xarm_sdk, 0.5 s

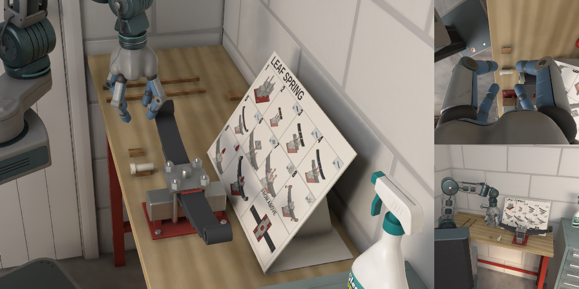R 307 -233 148, 2 0 -100, 35 -93 1, 55, tips 0 -37 157, 38 0 157, 0 37 157, -37 0 157. Base. Camera -388 -1307 913, 55 62 -56, 77 -64 5
arm.set_servo_cartesian([307.0, -232.7, 148.4, 179.4, -1.0, 20.8])
arm.set_gripper_position(294)
arm.move_thumb(0.0, -37.0, 157.2)
arm.move_index(38.0, 0.0, 157.2)
arm.move_middle(0.0, 37.4, 157.1)
arm.move_ring(-37.0, 0.0, 157.4)
base.move(0.0, 0.0, 0.0)

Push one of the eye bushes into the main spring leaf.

arm.set_servo_cartesian([302.0, -231.2, 149.3, 179.9, 0.0, 21.8])
arm.set_gripper_position(263)
arm.move_thumb(0.0, -32.0, 157.2)
arm.move_index(32.9, 0.0, 157.2)
arm.move_middle(0.0, 32.4, 157.1)
arm.move_ring(-31.0, 0.0, 157.4)
